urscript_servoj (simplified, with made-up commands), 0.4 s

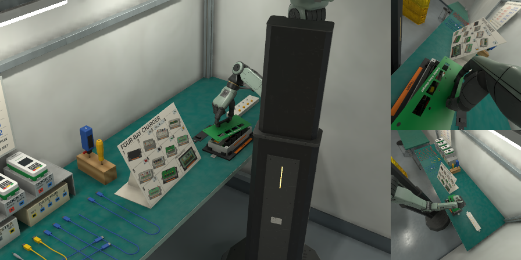R joints -47 4 91 38 -102 -97, 241 350 110, -1 2 -100, -87 50 2, 44, tips 18 14 149, 19 100 150, 8 54 76, -13 51 67. Torso joints 830. Base. Camera -1892 -173 1428, 81 25 -53, 30 -95 0
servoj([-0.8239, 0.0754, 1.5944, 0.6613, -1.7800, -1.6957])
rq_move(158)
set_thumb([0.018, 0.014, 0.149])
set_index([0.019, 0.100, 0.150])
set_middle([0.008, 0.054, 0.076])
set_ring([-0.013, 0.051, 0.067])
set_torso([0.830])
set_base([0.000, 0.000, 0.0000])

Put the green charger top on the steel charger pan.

servoj([-0.8428, 0.1072, 1.5159, 0.6293, -1.8572, -1.8676])
rq_move(191)
set_thumb([0.022, 0.054, 0.140])
set_index([0.024, 0.061, 0.142])
set_base([0.000, 0.000, 0.0003])
